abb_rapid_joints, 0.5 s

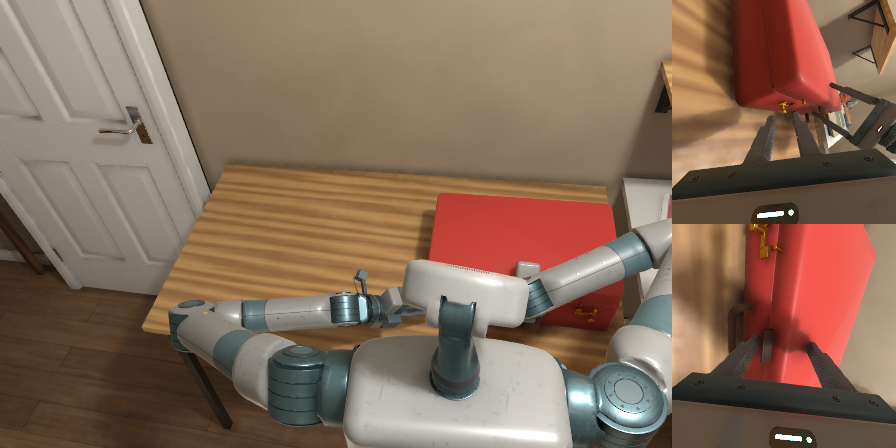R joints 92 35 -122 140 28 -90 31, 541 -173 893, 68 -6 -73, 73 -7 68, 90. L joints 48 52 -85 129 21 -25 111, 492 32 860, 41 -80 -44, -4 -50 87, 33. Torso joints 702. Base. Camera -353 27 2050, 67 18 -72, 14 -98 -11
T_ROB_R: MoveAbsJ [91.8,35.0,-121.6,140.0,28.1,-90.3,31.0], vmax, fine, tool0;
T_ROB_R: g_MoveTo 90.4;
T_ROB_L: MoveAbsJ [48.3,51.9,-84.5,128.8,21.2,-25.0,110.5], vmax, fine, tool0;
T_ROB_L: g_MoveTo 33.2;
Set_torso [702.0];
Set_base [0.0,0.0,0.0];

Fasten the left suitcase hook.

T_ROB_R: MoveAbsJ [91.9,35.4,-121.6,138.7,30.5,-87.3,29.4], vmax, fine, tool0;
T_ROB_R: g_MoveTo 88.4;
T_ROB_L: MoveAbsJ [47.0,46.8,-84.0,124.7,20.3,-25.9,110.1], vmax, fine, tool0;
T_ROB_L: g_MoveTo 26.2;
Set_torso [701.1];
Set_base [-0.1,0.1,0.0];
